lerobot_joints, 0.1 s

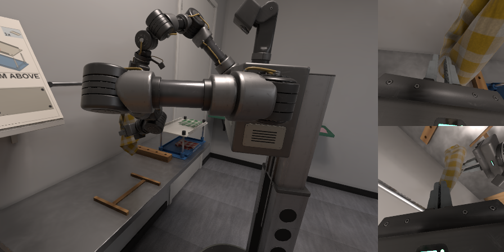R joints 137 1 -118 94 -72 27 140, 550 -84 402, 31 -17 -94, -53 79 -32, 2. L joints 91 15 -111 116 -30 -67 134, 579 -20 212, 81 -40 -42, -44 -90 0, 14. Torso joints 754. Base. Camera 216 726 487, 10 -96 -28, -99 -12 7
{"right_j1.pos": 137.3, "right_j2.pos": 1.3, "right_j3.pos": -117.5, "right_j4.pos": 93.8, "right_j5.pos": -72.4, "right_j6.pos": 27.2, "right_j7.pos": 140.3, "right_grip.pos": 2, "left_j1.pos": 91.2, "left_j2.pos": 15.3, "left_j3.pos": -110.7, "left_j4.pos": 116.4, "left_j5.pos": -30.1, "left_j6.pos": -66.8, "left_j7.pos": 134.1, "left_grip.pos": 13, "t1.pos": 754.2, "forward.pos": 0.0, "left.pos": 0.0, "turn_left.pos": 0.0}

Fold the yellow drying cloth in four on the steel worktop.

{"right_j1.pos": 137.3, "right_j2.pos": 1.4, "right_j3.pos": -117.5, "right_j4.pos": 93.8, "right_j5.pos": -72.4, "right_j6.pos": 27.2, "right_j7.pos": 140.4, "right_grip.pos": 0, "left_j1.pos": 91.2, "left_j2.pos": 15.3, "left_j3.pos": -110.6, "left_j4.pos": 116.4, "left_j5.pos": -30.3, "left_j6.pos": -66.7, "left_j7.pos": 134.2, "left_grip.pos": 13, "t1.pos": 754.2, "forward.pos": 0.0, "left.pos": 0.0, "turn_left.pos": 0.0}
